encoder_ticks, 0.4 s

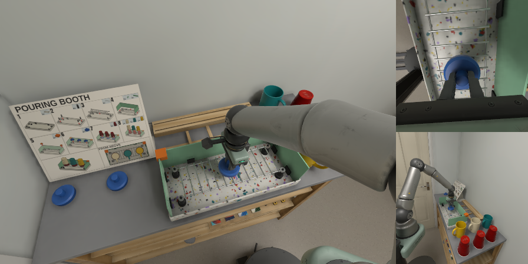R joints 0 26 -38 114 21 48 93, 425 -238 100, 0 0 -100, 59 -81 0, 23. Torso joints 520. Base. Camera 412 101 682, 22 -58 -78, -94 -35 -1
2050,2338,1612,3344,2290,2591,3111,23,520,0,0,2048

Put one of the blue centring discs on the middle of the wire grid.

2058,2350,1620,3349,2301,2576,3102,19,520,0,0,2048
